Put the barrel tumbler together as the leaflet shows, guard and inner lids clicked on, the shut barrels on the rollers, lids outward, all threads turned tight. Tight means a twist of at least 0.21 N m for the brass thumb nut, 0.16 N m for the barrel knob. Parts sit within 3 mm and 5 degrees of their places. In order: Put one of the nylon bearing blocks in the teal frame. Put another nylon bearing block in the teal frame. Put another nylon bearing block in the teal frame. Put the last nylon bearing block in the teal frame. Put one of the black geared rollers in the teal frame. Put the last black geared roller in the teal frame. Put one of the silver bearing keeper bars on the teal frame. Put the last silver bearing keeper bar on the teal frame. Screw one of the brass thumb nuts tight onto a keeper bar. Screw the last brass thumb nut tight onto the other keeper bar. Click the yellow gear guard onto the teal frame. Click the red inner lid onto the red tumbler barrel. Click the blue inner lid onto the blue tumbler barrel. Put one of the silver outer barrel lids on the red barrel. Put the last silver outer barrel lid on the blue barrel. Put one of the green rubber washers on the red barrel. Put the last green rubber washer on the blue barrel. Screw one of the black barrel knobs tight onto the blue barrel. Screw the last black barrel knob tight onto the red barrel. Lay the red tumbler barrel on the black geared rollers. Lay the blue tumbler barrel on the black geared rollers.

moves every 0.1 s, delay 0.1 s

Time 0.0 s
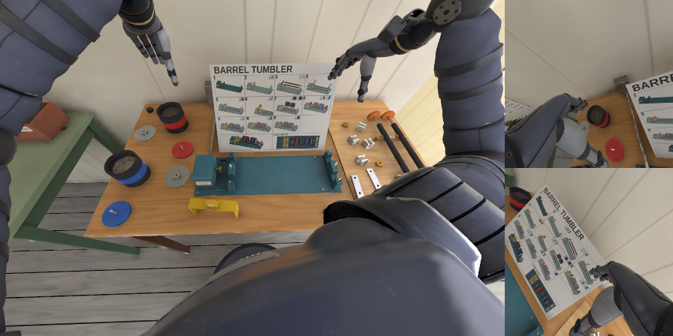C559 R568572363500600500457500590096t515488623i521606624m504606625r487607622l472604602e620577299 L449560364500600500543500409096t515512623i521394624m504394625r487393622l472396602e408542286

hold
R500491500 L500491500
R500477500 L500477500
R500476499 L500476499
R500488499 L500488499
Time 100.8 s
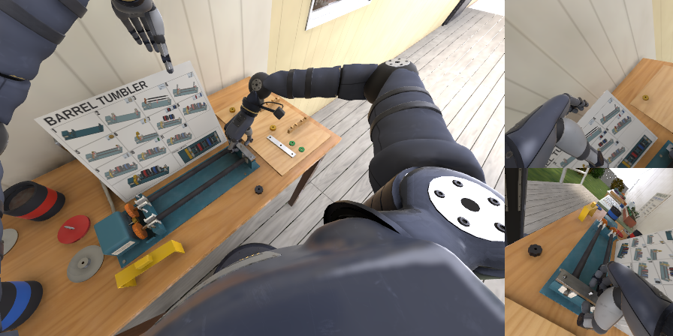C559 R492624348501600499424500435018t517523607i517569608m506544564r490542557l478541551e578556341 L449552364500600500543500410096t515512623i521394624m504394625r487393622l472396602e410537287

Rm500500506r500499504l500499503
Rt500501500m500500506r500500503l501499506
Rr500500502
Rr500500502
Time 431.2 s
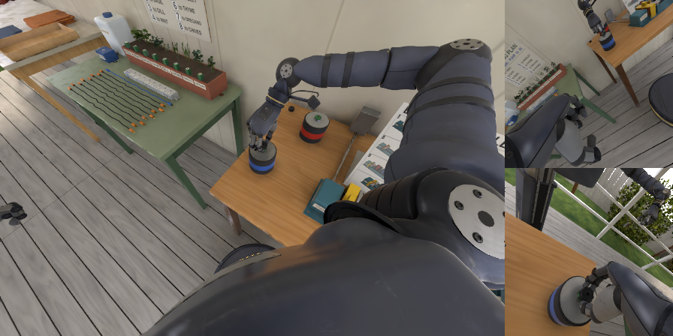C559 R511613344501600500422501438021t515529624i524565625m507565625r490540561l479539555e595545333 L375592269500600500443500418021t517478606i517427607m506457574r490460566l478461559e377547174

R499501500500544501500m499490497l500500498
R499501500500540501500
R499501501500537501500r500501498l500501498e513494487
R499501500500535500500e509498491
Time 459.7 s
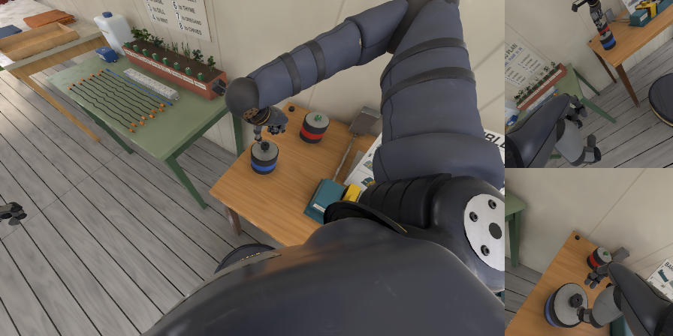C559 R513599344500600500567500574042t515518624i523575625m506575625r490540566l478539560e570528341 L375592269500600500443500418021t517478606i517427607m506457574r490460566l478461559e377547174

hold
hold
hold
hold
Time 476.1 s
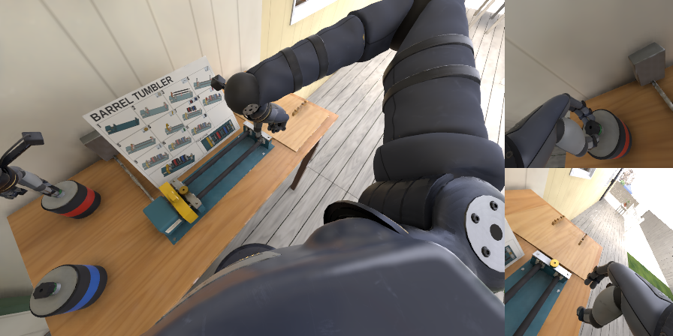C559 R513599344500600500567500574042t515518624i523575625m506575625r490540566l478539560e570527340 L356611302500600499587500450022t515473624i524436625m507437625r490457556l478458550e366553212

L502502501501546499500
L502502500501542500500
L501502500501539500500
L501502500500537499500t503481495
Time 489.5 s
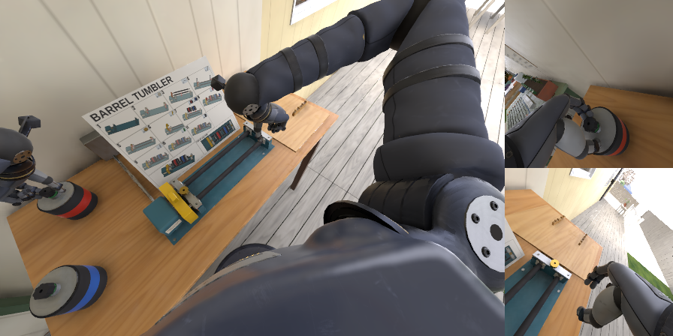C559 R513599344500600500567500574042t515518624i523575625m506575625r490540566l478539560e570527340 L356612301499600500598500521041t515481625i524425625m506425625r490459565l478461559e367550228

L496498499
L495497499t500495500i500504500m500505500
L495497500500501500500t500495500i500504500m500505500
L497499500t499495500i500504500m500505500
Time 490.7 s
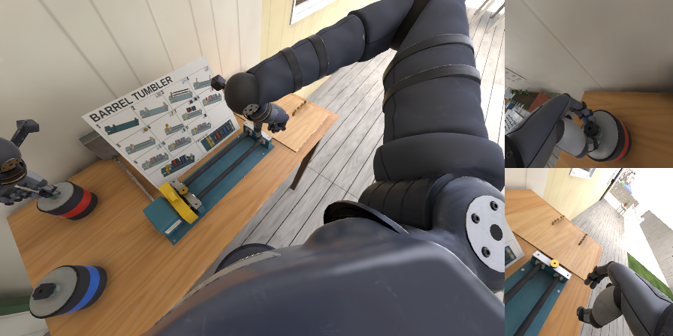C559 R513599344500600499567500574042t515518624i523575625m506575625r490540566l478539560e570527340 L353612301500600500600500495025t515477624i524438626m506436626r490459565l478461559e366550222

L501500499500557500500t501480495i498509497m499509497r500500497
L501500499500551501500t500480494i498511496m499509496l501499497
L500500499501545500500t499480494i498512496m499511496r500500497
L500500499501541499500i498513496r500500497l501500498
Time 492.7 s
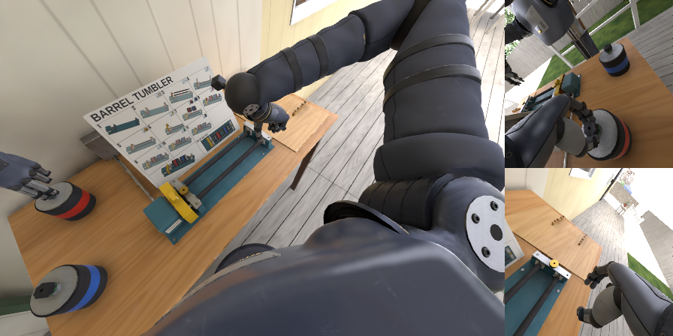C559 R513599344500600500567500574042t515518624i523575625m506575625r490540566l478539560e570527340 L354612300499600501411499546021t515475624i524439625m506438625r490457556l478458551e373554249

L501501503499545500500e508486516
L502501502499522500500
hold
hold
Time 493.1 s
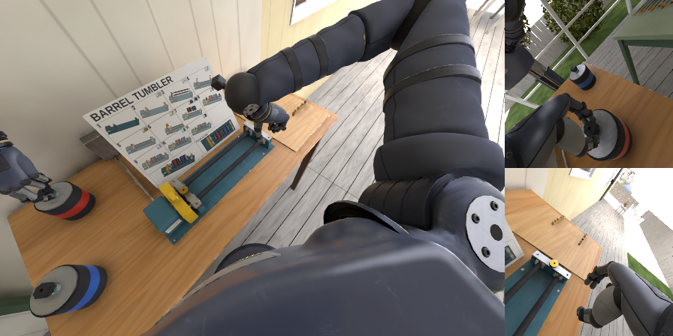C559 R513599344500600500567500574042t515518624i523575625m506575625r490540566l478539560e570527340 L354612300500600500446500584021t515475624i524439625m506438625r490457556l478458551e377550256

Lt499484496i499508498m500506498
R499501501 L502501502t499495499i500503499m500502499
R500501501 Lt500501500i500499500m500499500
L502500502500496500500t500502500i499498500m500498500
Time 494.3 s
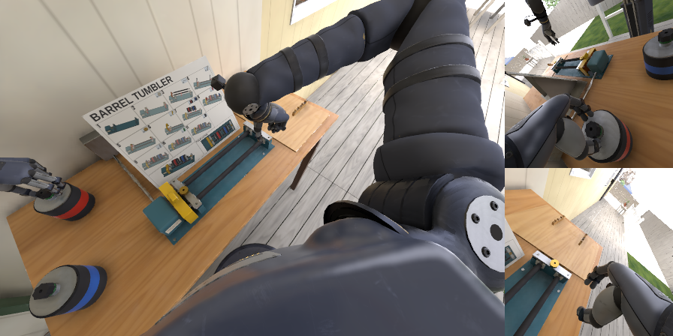C559 R513599344500600500567500574042t515518624i523575625m506575625r490540566l478539560e570527340 L354613301499600499405499467041t515482625i524425625m506425625r490459563l478461556e369552234

L500499500502446500500r500500502
L501499500502449500500r500500502
R500500500 L501499500501454500500r500500502l500500502
L501499501501461500500r500501501
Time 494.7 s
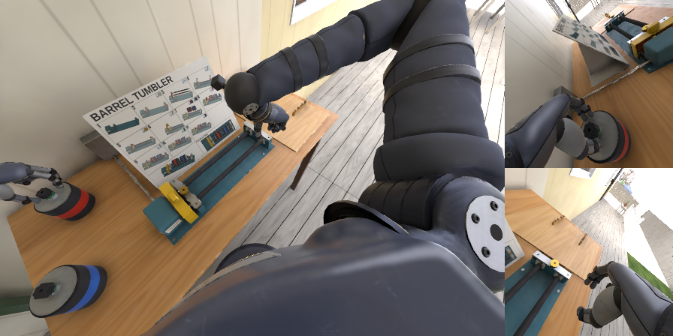C559 R513599344500600500567500574042t515518624i523575625m506575625r490540566l478539560e570527340 L354612301500600499457499410041t515482625i524425625m506425625r490459565l478461558e367552210

L501500501501465500500l501500501
L501500500501466500500
L501500500500466500500
L500500500500466500500
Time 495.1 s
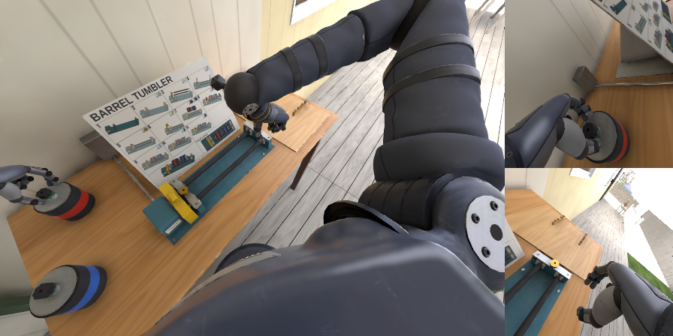C559 R513599344500600500567500574042t515518624i523575625m506575625r490540566l478539560e570527340 L354613301500600500510500400041t515482625i524425625m506425625r490460566l479461559e368550200

L500499500500465500500
L500500500500462500500
L500500501500459501500
L499500500500456501500
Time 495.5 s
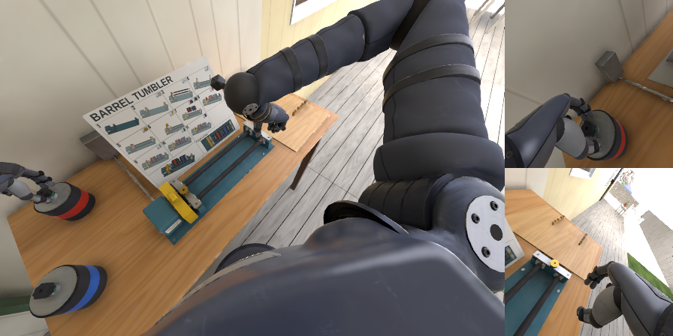C559 R513599344500600500567500574042t515518624i523575625m506575625r490540566l478539560e570527340 L354613301500600500560500420041t515482625i524425625m506425625r490460566l479461559e368550201

L499500500500450500500
L499500500500444500500
L500500500499442500500
L501500500499451500500
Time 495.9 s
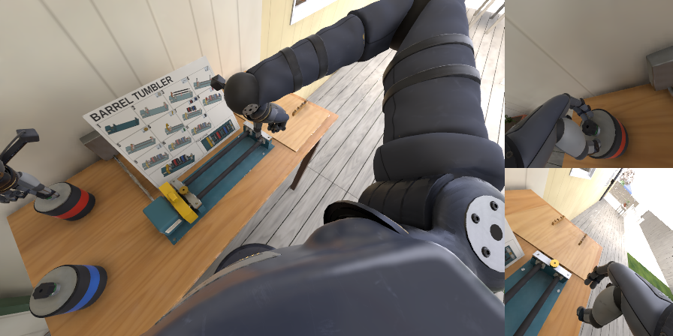C559 R513599344500600500567500574042t515518624i523575625m506575625r490540566l478539560e570527340 L353612301500600501599500485041t515482625i524425625m506425625r490460566l479461559e366552214

L501500500498473500500
L501500499498492500500
hold
hold
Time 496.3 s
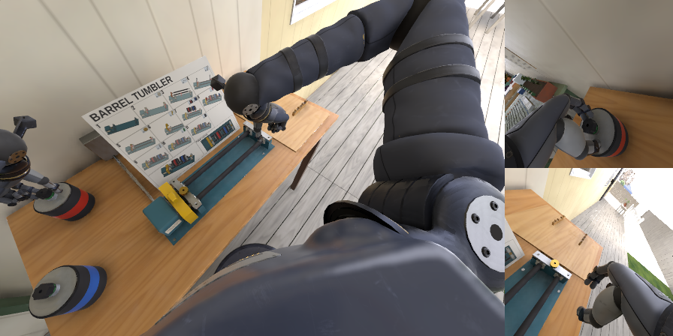C559 R513599344500600500567500574042t515518624i523575625m506575625r490540566l478539560e570527340 L354612301500600500598500520041t515482625i524425625m506425625r490460566l479461559e367553226

hold
L498500499t500497500i500502500m500503500
L496498497t500495500i500505500m500505500
L496497496t500495500i500505500m500505500
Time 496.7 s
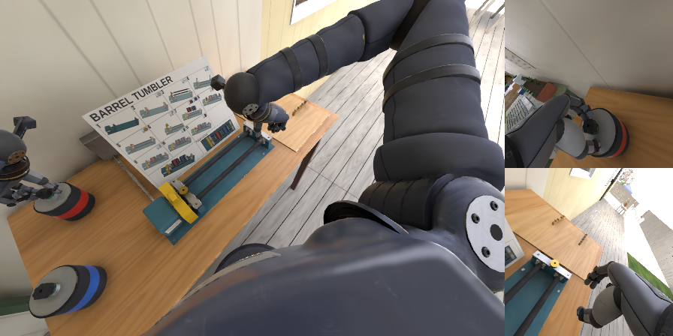C559 R513599344500600500567500574042t515518624i523575625m506575625r490540566l478539560e570527340 L353612300500600500598500520038t515480625i524426625m506427625r490460566l479461559e367553226

L497497496500501500500t500495500i500505500m500505500
L498499498t500495500i500505500m500505500
Lt499500500i500505500m500505500
L499501500i500505500m500505500
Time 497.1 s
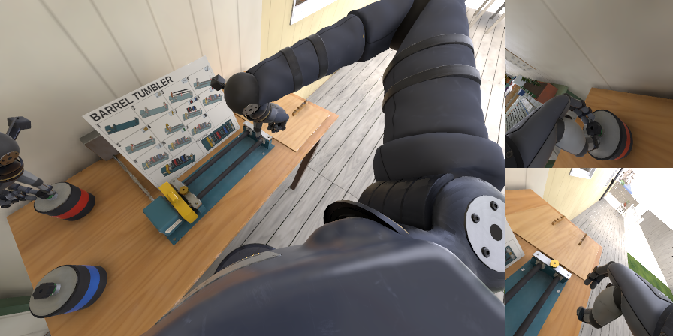C559 R513599344500600500567500574042t515518624i523575625m506575625r490540566l478539560e570527340 L352611299500600500598500519028t515476625i524433625m506434625r490460566l479461559e367553225

L499502499t500500499i500505500m500505500
L500503499i500505500m500505500
L500503500500505500500i499500500m500505500
L500502500500525500500t500499500i500499500m500505500
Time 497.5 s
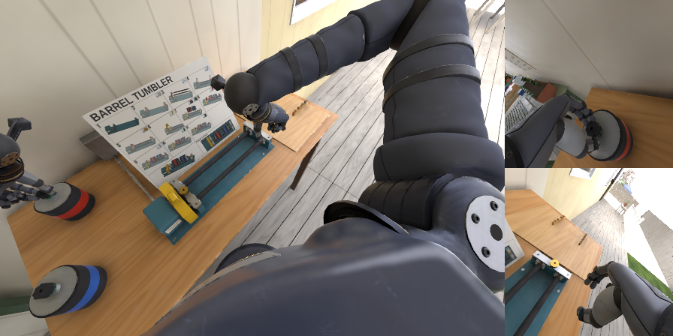C559 R513599344500600500567500574042t515518624i523575625m506575625r490540566l478539560e570527340 L352612299500600500598500518024t515478624i524437626m506439626r490460566l479461559e367553224

L501502500500546499500t501492499i499505499m500502499
L501501500500555499500t501484497i499509498m500505497r500500497l500500498
L502500501501556500500t501478494i498513496m500507496
R501500501 L502500502501551500500t500481495r500500497l501500497
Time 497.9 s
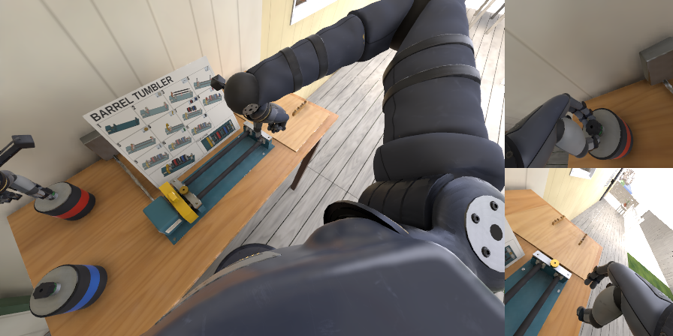C559 R513599344500600500567500574042t515518624i523575625m506575625r490540566l478539560e570527340 L352612300500600499588499453021t516475624i524436626m506441625r490460564l479461558e367553211

L503500501501545499500i498514495r500500497
L503500500501542499500r500500497l501500498
L502500500500539500500r500500497l500500498
R500500499 L501501499500536500500r500500497l500500498
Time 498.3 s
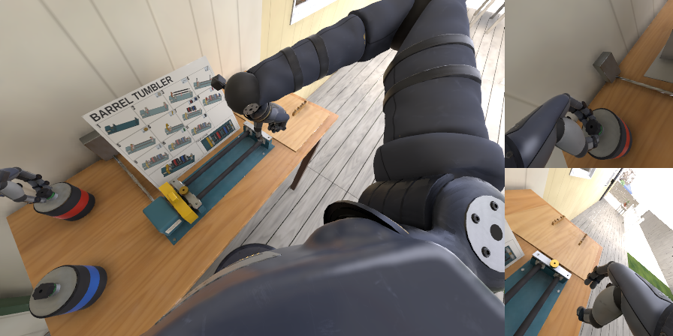C559 R513599344500600500567500574042t515518624i523575625m506575625r490540566l478539560e570527340 L352612300499600500539500408020t515474624i524437626m506441625r491460561l479460555e368552198

L501501499500536499500
L502501498500536499500t502482495r500499498l500499498
L502501498500537499500
L502501498499538499500e496502523
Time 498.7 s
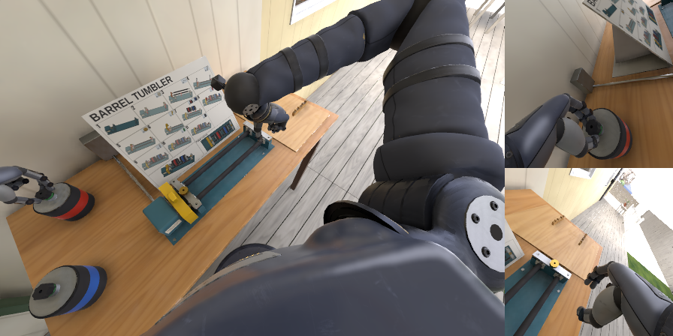C559 R513599344500600500567500574042t515518624i523575625m506575625r490540566l478539560e570527340 L352612300499600500487500401020t515474624i524437626m506441625r491460558l479460553e368553200

L501501498499545499500r499499499l500499499
L501501498499553499500
L501502498499557499500
L501502498499558500500r500499499l500499499
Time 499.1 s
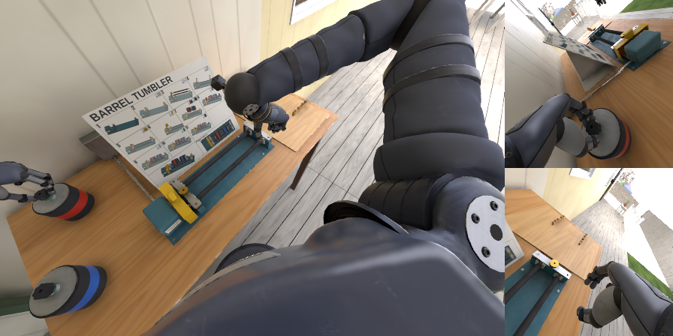C559 R513599344500600500567500574042t515518624i523575625m506575625r490540566l478539560e570527340 L352612300499600501425500434020t515474624i524437626m506442624r490459557l478459552e366555214

L501502497499559500500e510500564
L500502496498558500500
L499501496498555500500
L499501497498552500500e517494545
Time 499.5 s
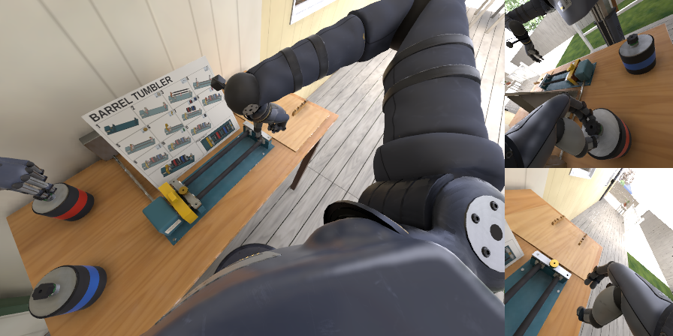C559 R513599344500600500567500574042t515518624i523575625m506575625r490540566l478539560e570527340 L352612300500600502401499515020t514474624i524437626m506441624r490458556l478458551e370556239

L498501497498550501500
L498501497498550501500
L498501497498542501500
L497501498498523501500e502490505
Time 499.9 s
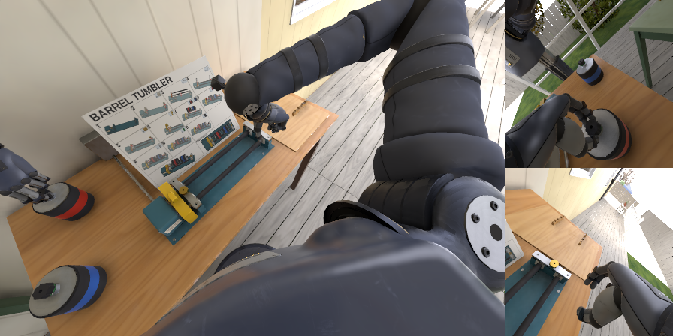C559 R513599344500600500567500574042t515518624i523575625m506575625r490540566l478539560e570527340 L353612300500600501437499578020t514474624i524437626m506442624r490458556l478458551e375552254

L498501498499507500500
hold
Lt504481495m500506498r500499499
Lt504482495i498512496
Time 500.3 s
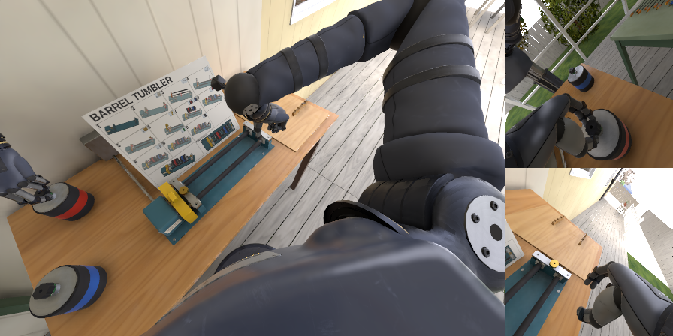C559 R513599344500600500567500574042t515518624i523575625m506575625r490540566l478539560e570527340 L353612299500600501448500585020t514475624i524437626m506441625r490458556l478458551e376550255

Lt502491498i499506498m500503499
Lt499500500i499500500m500500499r500501501
Lt500502500i500498500m500498500
Lt500502500i500497500m500497500
L498501499499484501500t501503500i500496500m500496500
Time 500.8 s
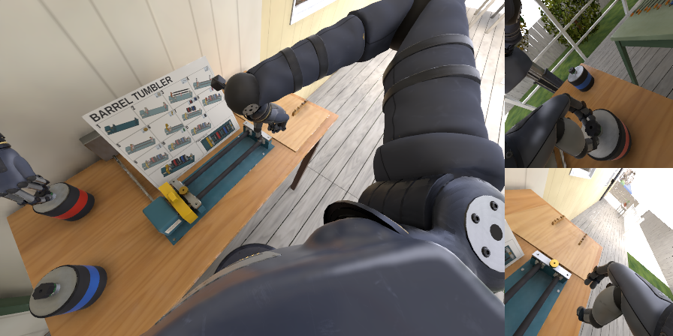C559 R513599344500600500567500574042t515518624i523575625m506575625r490540566l478539560e570527340 L353612299500600500448500585024t513477624i524436626m506440624r490458556l478458551e376550255

L498500500500460501500t501508500i500490500m500487500r500501502l500502502
L498500499500446500500t501507500m500486500r500501504l500501503
L499500499500443499500t501502500m500488500l501502506
L501499500500442500500t501498500m500496500r500500506
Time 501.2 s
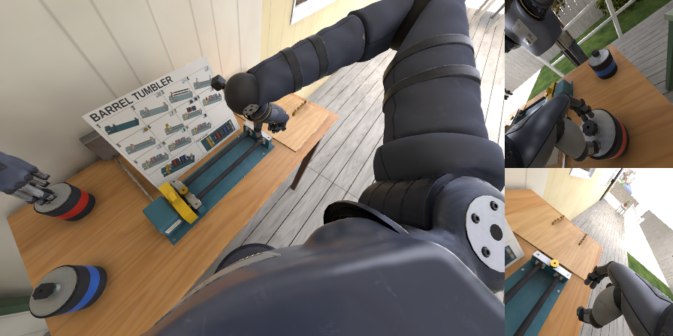C559 R513599344500600500567500574042t515518624i523575625m506575625r490540566l478539560e570527340 L352613299499600500409499541043t514484624i524426626m506425625r490459559l478459553e375553251

L502498501500442500500m500501500l500500503
L501498500501442499500r500500504l500500502
L500498500501442499500l500500502e489487437
L500498500501443499500r500500502
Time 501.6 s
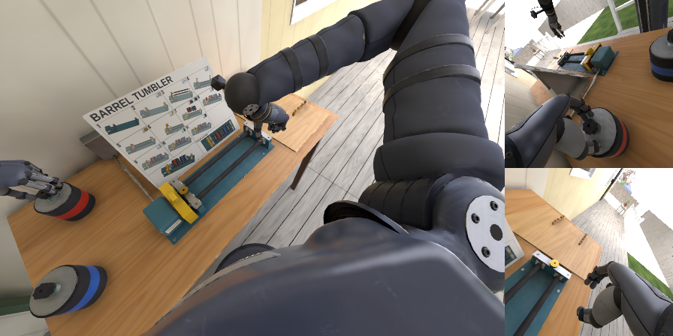C559 R513599344500600500567500574042t515518624i523575625m506575625r490540566l478539560e570527340 L352613300499600499409498458041t515481624i524425626m506425625r490460565l478460558e368554229

L501499500501445499500
L501499499501449499500l500501501
L501498500501456499500
L501498501501462500500
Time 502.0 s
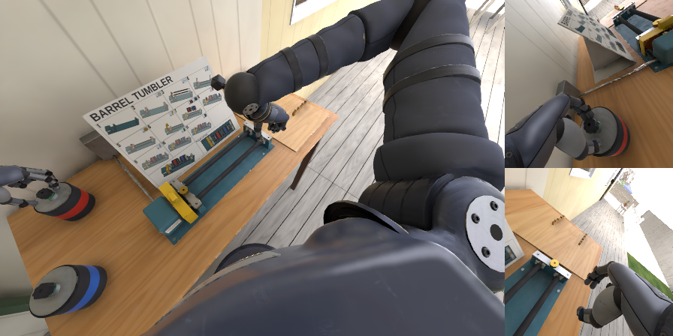C559 R513599344500600500567500574042t515518624i523575625m506575625r490540566l478539560e570527340 L352613299500600499466499406041t515481624i524425626m506425625r490460566l478461560e367550207

L501500501501464500500
L501500500501465500500
L500500499500466500500
L500499500500466500500
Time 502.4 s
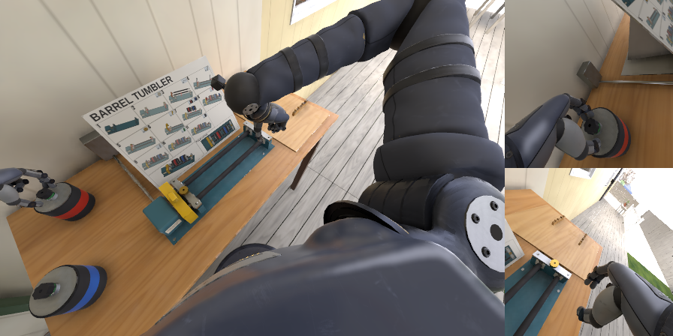C559 R513599344500600500567500574042t515518624i523575625m506575625r490540566l478539560e570527340 L352613299500600500519500402041t515481624i524425626m506425625r490460566l478461560e368550199

L499500500500464500500
L499500501500462500500
L500499501500460501500
L500499501500454501500
